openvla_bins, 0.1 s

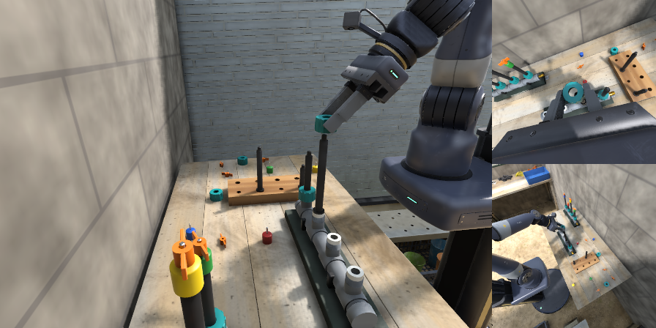R 142 -76 475, -64 71 30, -1 -40 92, 37. Base. Camera 401, -4 -92 -39

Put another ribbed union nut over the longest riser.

128 130 129 128 128 128 65 128 128 128
